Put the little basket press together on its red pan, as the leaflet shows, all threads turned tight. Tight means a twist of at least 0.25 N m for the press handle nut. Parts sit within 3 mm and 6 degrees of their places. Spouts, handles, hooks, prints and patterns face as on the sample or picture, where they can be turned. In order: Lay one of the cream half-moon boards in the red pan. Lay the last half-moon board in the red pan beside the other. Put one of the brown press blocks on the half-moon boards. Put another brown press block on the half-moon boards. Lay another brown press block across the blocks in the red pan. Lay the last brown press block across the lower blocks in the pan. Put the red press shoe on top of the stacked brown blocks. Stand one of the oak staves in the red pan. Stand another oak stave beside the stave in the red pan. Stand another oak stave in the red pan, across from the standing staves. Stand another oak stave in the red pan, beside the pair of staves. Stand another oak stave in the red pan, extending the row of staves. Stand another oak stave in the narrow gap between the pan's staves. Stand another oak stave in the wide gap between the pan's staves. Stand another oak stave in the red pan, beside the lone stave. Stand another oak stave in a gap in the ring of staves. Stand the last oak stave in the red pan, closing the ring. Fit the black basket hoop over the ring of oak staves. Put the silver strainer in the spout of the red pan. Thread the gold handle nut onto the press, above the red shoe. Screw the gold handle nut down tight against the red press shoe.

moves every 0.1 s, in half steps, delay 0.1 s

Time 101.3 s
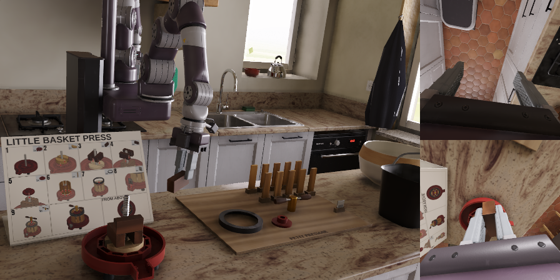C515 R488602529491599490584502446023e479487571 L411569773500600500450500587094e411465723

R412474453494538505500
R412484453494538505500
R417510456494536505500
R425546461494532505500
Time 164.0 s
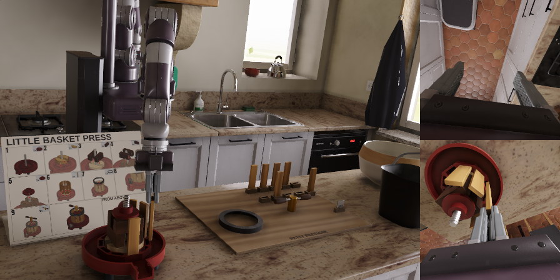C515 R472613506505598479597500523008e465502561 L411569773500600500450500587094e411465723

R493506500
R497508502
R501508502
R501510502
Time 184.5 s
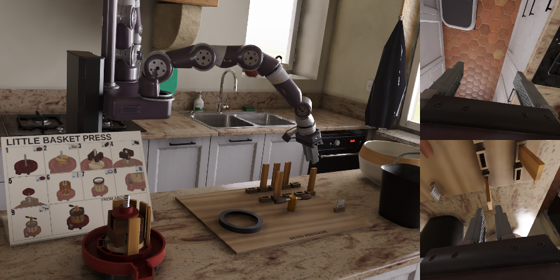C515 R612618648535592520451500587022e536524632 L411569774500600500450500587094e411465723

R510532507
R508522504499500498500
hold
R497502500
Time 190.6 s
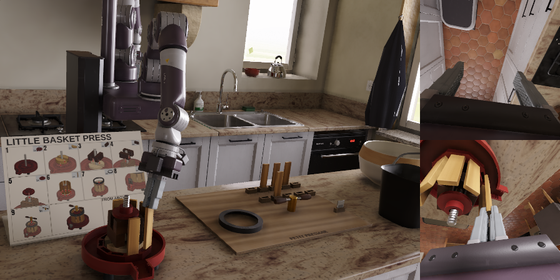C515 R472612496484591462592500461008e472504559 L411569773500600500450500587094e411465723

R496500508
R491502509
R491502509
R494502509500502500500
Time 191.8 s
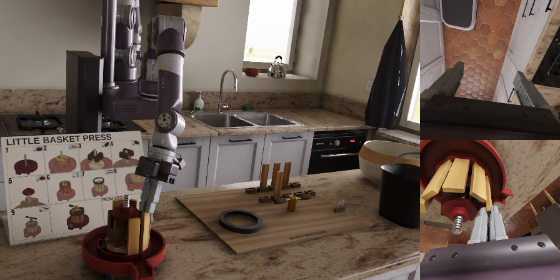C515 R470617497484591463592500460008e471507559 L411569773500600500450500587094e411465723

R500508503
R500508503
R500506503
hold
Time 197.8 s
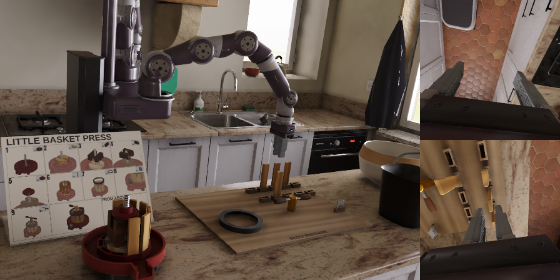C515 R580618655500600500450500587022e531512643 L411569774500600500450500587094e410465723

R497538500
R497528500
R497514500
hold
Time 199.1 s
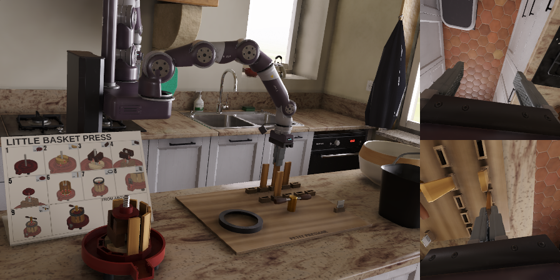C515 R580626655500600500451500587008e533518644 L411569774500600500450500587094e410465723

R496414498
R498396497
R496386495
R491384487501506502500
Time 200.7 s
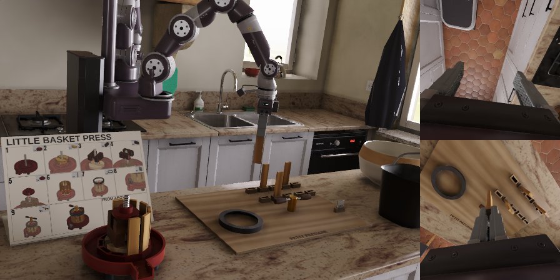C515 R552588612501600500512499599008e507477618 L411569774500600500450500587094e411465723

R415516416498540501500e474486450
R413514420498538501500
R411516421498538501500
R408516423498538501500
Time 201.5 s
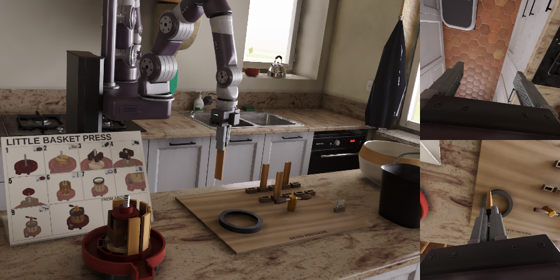C515 R516595579501600501563499578008e493474597 L411569773500600500450500587094e411465723

R402516433500536503500
R404516431500536503500
R404516431498536501500
R404514431497536502500
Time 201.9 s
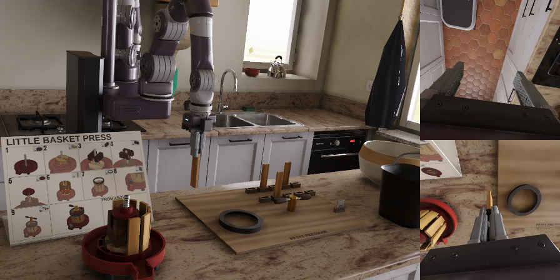C515 R496598565501600501580499559008e483475585 L411569773500600500450500587094e411465723

R402514433497538502500
R405514433500538503500
R409514435500534503500
R425512448500528503500
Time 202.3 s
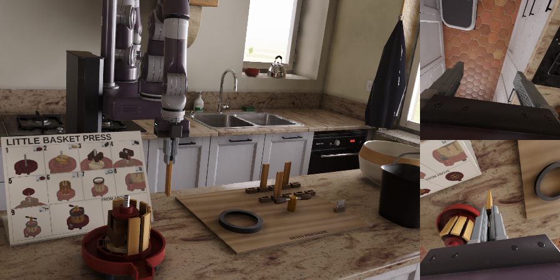C515 R477601551501600500593499536008e470479575 L411569773500600500450500587094e411465723

R447508464498520501500
R473504483498510501500
R491500494498504501500
hold
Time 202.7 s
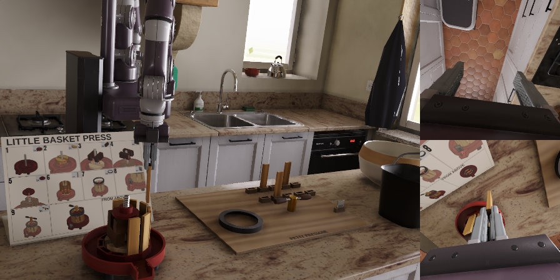C515 R465603543501600500597499523008e462482571 L410569773500600500450500587094e411465723

hold
R501500502
hold
R500496500 L501496502 B496501500
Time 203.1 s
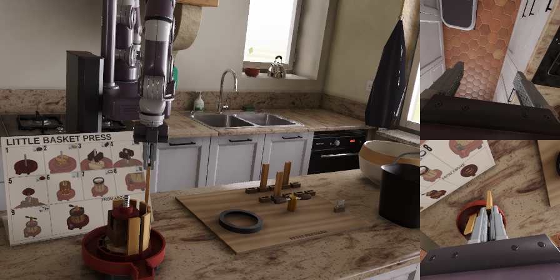C515 R465603543500600500598500522008e462482571 L411569773500600500450500587094e411465723

B485503501
R498496501 B472505501
L489500498 B465506501
B470506501
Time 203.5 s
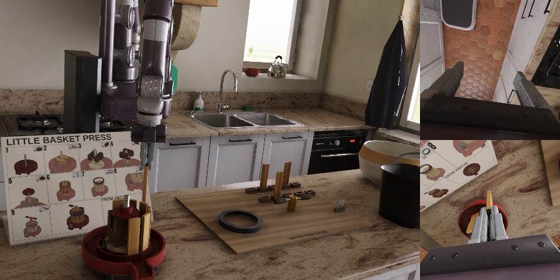C515 R462603541499600500598501522008e457482569 L407569772499600500450500587094e405464721

B484503501
hold
hold
hold
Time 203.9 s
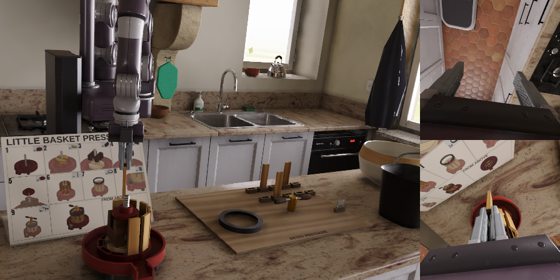C515 R449603537501600500598499522008e450481566 L394568767501600500450500587094e397465719

hold
hold
hold
hold
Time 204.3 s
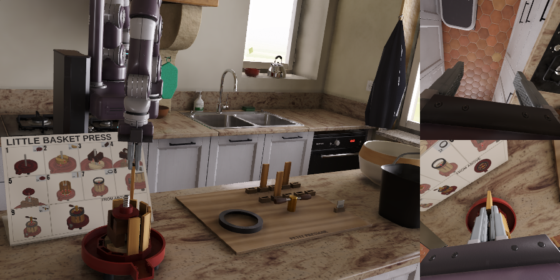C515 R454603539500600500597500522008e450482566 L399569769500600500450500587094e398464718

hold
hold
hold
R488496484
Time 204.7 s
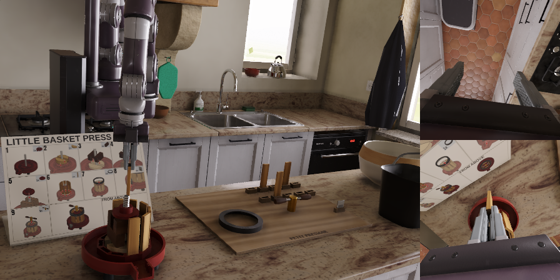C515 R452603538500600500597500522008e450481566 L397569768500600500450500587094e397465718

R467496457
R448500434
R441506417
R452508402
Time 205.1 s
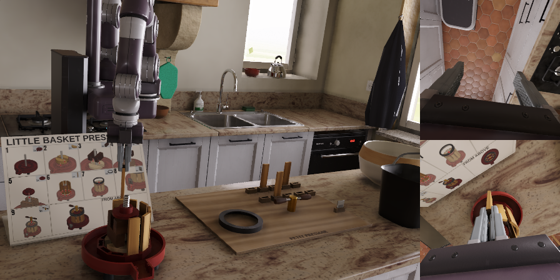C515 R447603530501600500597499522008e446484564 L397569769500600500450500587094e397465718

R470508393
R492522395
R506536405
R508542433
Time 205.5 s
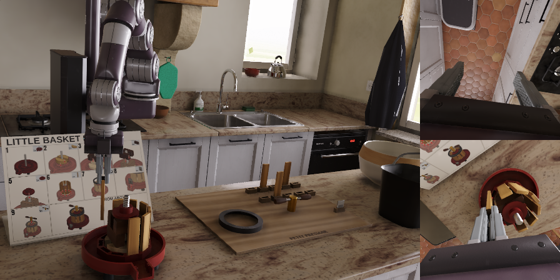C515 R439605509500600501598499522008e442495554 L397569768500600500450500587094e397465718

R505538462
R503522488
R503506500
hold
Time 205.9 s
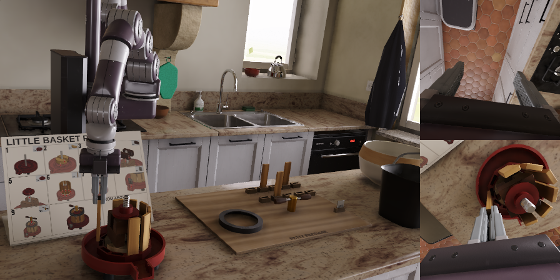C515 R440613499500600500597500522008e442506548 L397569768500600500450500587094e397465718

hold
L501500502
hold
R501500502
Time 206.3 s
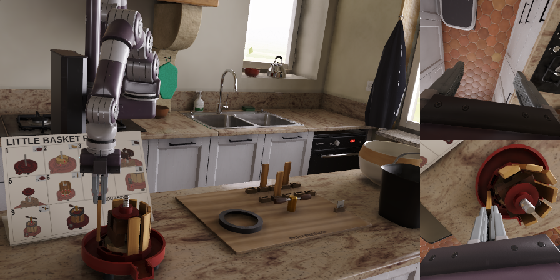C515 R440613499500600500597500522008e442506548 L397569768500600500450500587094e397464718

R502500503
hold
hold
hold
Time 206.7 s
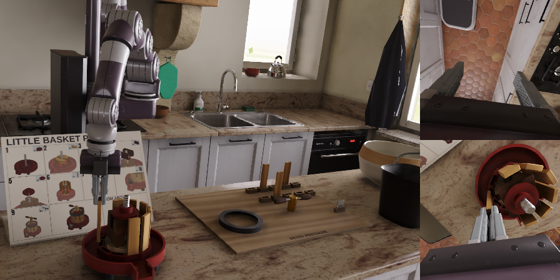C515 R440614499500600500597500522008e442506548 L397569768500600500450500587094e397464718

R503500505
R506502505
R507504507500498500500
R507504507
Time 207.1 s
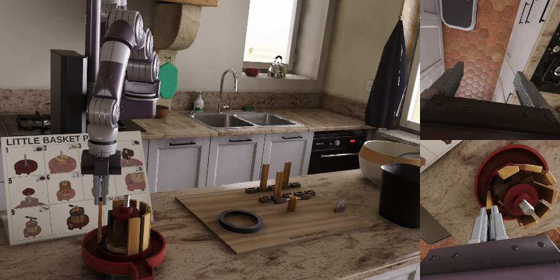C515 R441614500500600500597500522008e443506548 L397569768500600500450500587094e397464718

R505506507
R503508505
R502510503498500501500
R501510502
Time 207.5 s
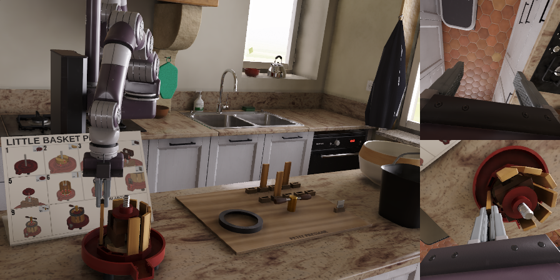C515 R442616500500600500597500523008e443507548 L397569768500600500450500587094e397464718

R500508503
R500508503
R502508503
R502510503
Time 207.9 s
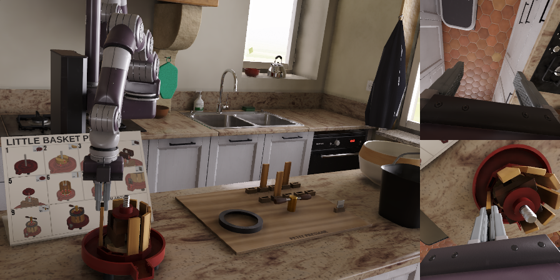C515 R442618500500600500597500523008e443508547 L397569768500600500450500587094e397464718

R502508503
R500508503
R500506503
hold
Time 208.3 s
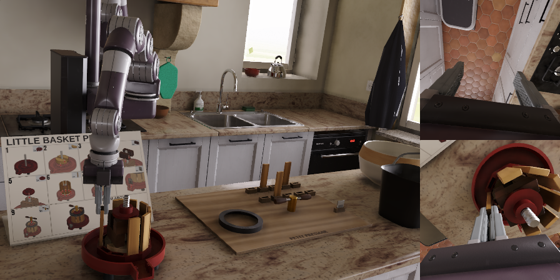C515 R442621500500600500597500523008e443510547 L397569768500600500450500587094e397464718

hold
R502500503500500500510
R502500503500500500508
hold
hold
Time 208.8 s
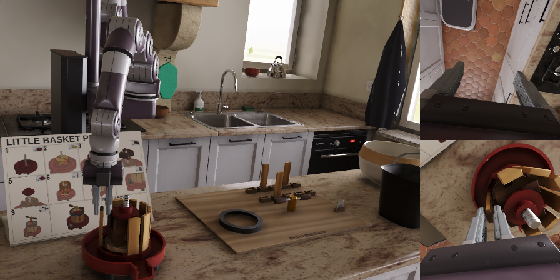C515 R442621500500600500597500523016e443511546 L397569768500600500450500587094e397464718

R500490503
R500472503
R503448505
R506426508500498500500
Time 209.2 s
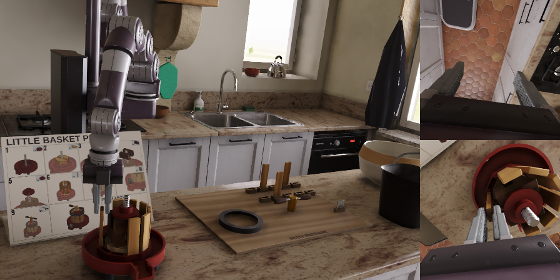C515 R442619500500600500597500523016e443509547 L397569768500600500450500587094e397464718

R518418522500494500500
R540430550501484502500
R561452575501474502506
R573476588503470500500
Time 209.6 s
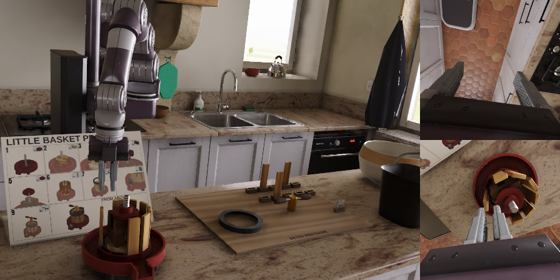C515 R446604505500600499596501528016e446496553 L397569768500600500450500587094e397464718

R575494591502468499500
R575502591502468499500
R575504591502468499500
R575506591502468499500
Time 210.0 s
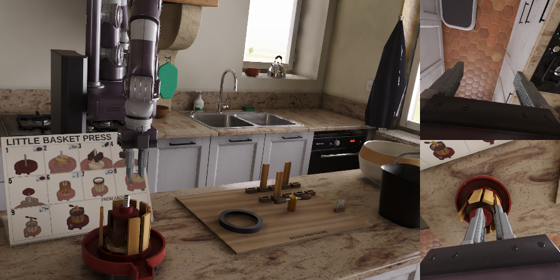C515 R461602522499600499587501549022e455487562 L397569768500600500450500587094e397464718

R575508591502468499500
R576508593503466500500
R575506591500466500500
R575506591500468500500
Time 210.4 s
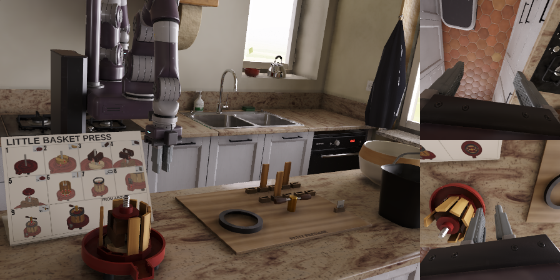C515 R476603541499600500574501567022e465483569 L397569768500600500450500587094e397464718

R575506591502468499500
R574506590502468499500
R575506591502468499500
R575508591502468499500
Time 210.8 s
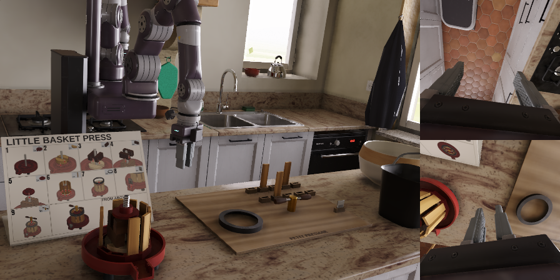C515 R492604559499600499557502582022e477481579 L397569769500600500450500587094e397464718

R575508591502468499500
R575508591502466499500
R577508590503466498500
R577508590503468498500
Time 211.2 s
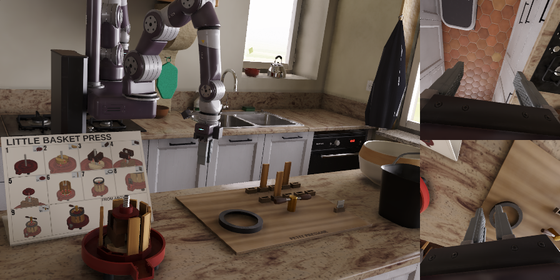C515 R507606577499600499537502593022e489482591 L397569769500600500450500587094e397464718

R574506590502468499500
R574506590502468499500
R575506591502468499500
R574508590502468499500
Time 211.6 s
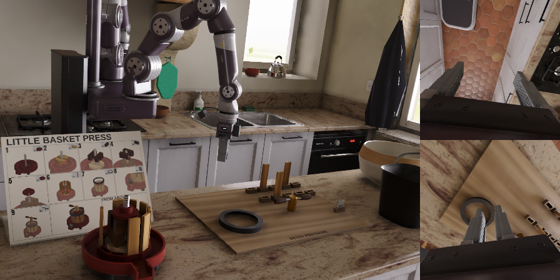C515 R523607595499600499515501599022e499485604 L398569769500600500450500587094e397464718

R576508589502468499500
R576508589503466498500
R577506590503466498500
R576506589502468499500
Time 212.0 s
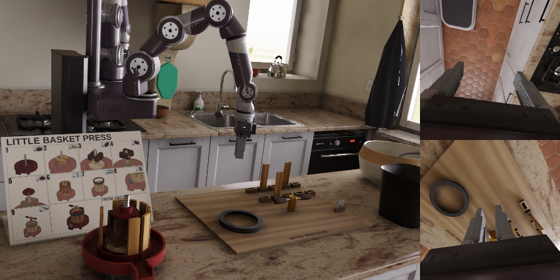C515 R538609613499600499492501600022e506490616 L398569769500600500450500587094e397464718

R574506590502468499500
R574508590502468499500
R576508589502468499500
R574508587502468499500
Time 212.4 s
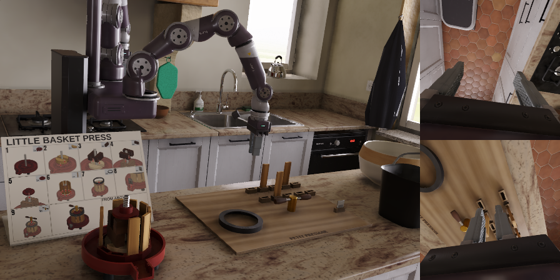C515 R554610632499600499470501595022e512497628 L398569769500600500450500587094e397464718

R566510578502472499500
R544518555502480499500
R523522528502488499500
R507514510
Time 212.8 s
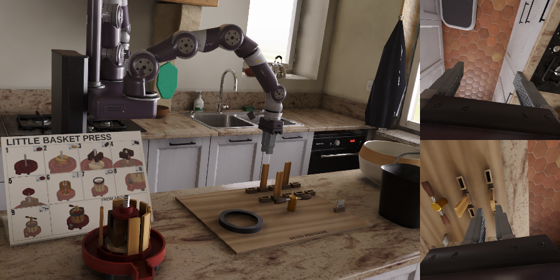C515 R567613647499600499452500588022e517508637 L398569769500600500450500587094e397464718

hold
hold
hold
hold
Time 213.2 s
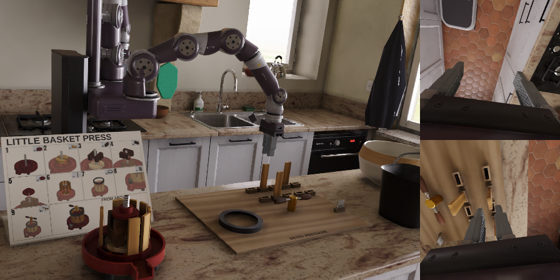C515 R568615648499600499450500587022e518511637 L398569769500600500450500587094e397464718

hold
R498500497
hold
hold
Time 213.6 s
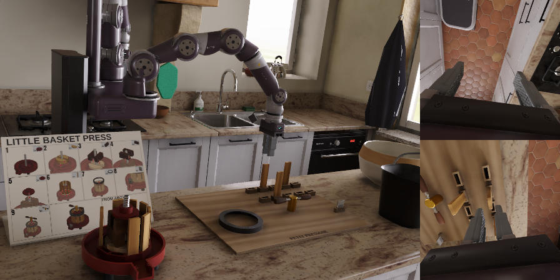C515 R568615648499600500450500587022e518511637 L398569769500600500450500587094e397464718

hold
R497514500502500499500
R494534499
R494546499
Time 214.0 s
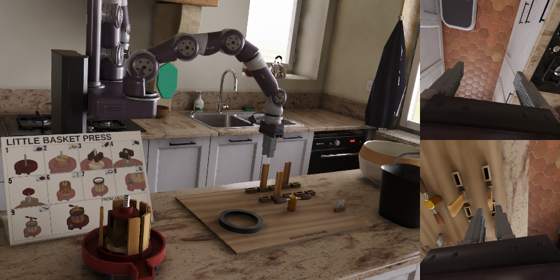C515 R568617648500600500450500587022e518511637 L398569769500600500450500587094e397464718

R497544500499500498500
R497536500
R497526500
hold
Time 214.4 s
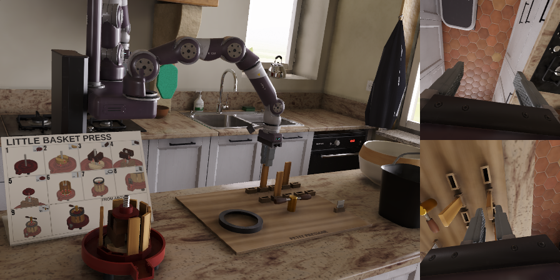C515 R567626648500600500450500587022e520518638 L398569769500600500450500587094e397464718

R499502498
hold
R499498498502500499478
hold
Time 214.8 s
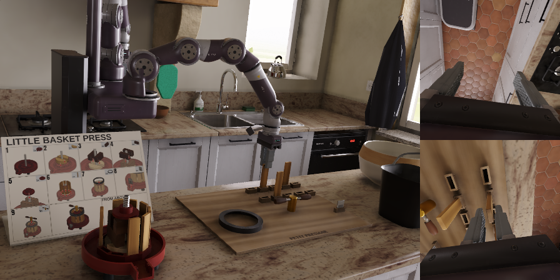C515 R567627648500600500450500587022e520519638 L398569769500600500450500587094e397464718

hold
hold
R497494500
R497478500
R497458495
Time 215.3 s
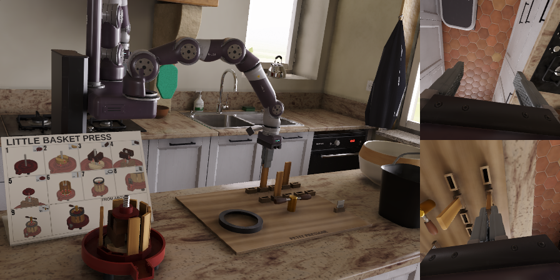C515 R567627648501600500450500587008e520519638 L398569769500600500450500587094e397464718

R486448478498504501500
R473448455498508501500
R456458431500510500500
R443468410500512500500
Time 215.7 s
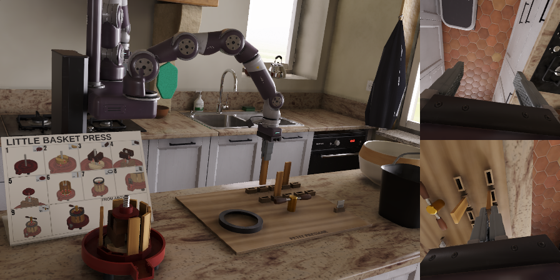C515 R565618644501600500453501588008e517509635 L398569769500600500450500587094e397464718

R439472401500514503500
R439474398500516503500e483448441
R439476401498516501500
R439476401498516501500
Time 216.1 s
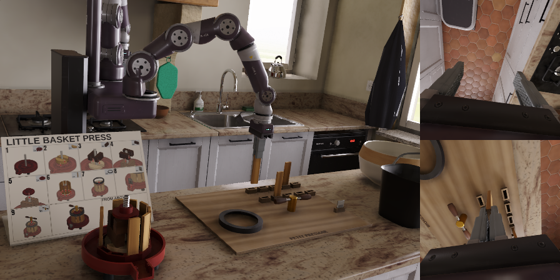C515 R554612625501600500461500592008e513497623 L397569769500600500450500587094e397464718

R439474401498514501500
R438474399498516501500
R438476399498516501500
R439476401497516502500
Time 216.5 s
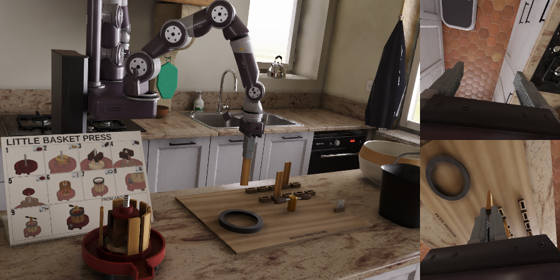C515 R542607605501600500472500596008e506489610 L398569769500600500450500587094e397464718

R440476403497516502500
R442476401498518501500
R441478400498520501500
R441478400498520501500
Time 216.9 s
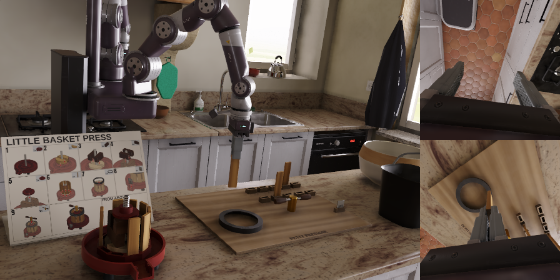C515 R530602584501600499483501599008e498484598 L398569769500600500450500587094e397464718

R441478400498520501500
R439478401498520501500
R439478401498522501500
R439478401497522502500
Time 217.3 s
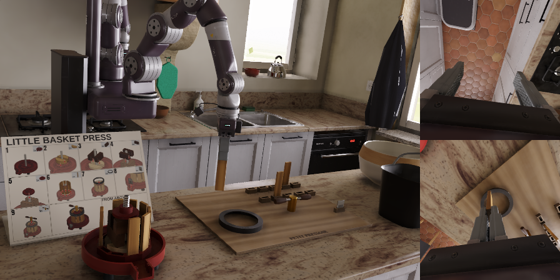C515 R518598564501600499498501600008e488481587 L397569769500600500450500587094e397464718

R439478401497524502500
R437480402498524501500
R436480403497524500500
R437480405496526501500
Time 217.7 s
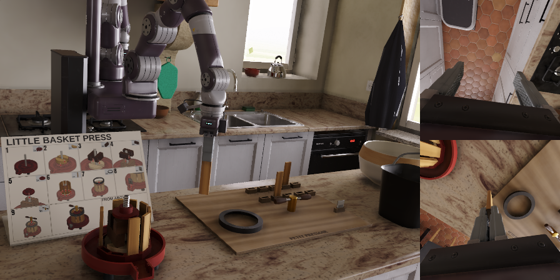C515 R505593543500600499514501599008e479481578 L397569769500600500450500587094e397464718

R433480406497528502500
R429480408497528502500
R426480410497530502500
R423480413497532502500
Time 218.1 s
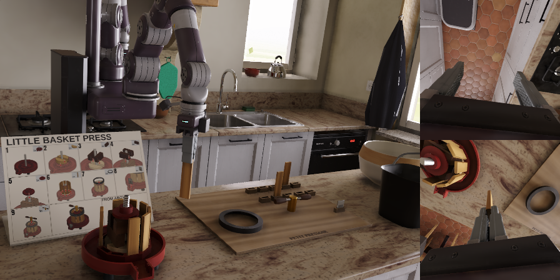C515 R491589524500600497533503594008e470482570 L397569768500600500450500587094e397464718

R419480415497532502500
R416480420496532505500
R411480424495534506500
R409486428496534505500
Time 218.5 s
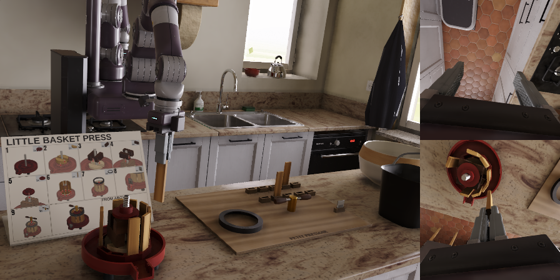C515 R475586507498600496553504585008e461486562 L397569768500600500450500587094e397464718

R409504435497530502500
R410528444498524501500
R421558458499514498500
R436582472502502496500
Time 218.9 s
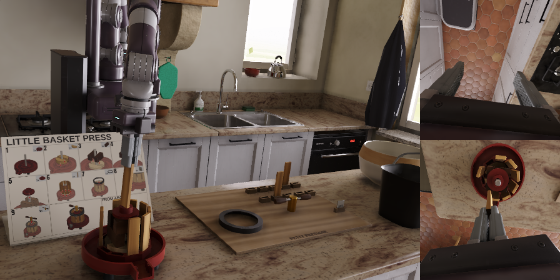C515 R456586493495600496569506572008e452494555 L397569768500600500450500587094e397464718

R452598488504492495500
R466602500505488494500
R480586507504490495500
R493560507500494497500
